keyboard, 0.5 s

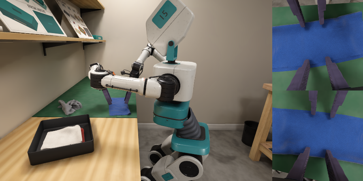R -61 405 1014, -28 96 -4, -13 1 99, 40. L -178 409 999, 34 94 4, 13 0 -99, 41. Base. Camera 443, 1 31 95, 100 -2 0

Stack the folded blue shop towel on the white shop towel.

R> f16 w1 L> d1 f14 w1 e1 j1
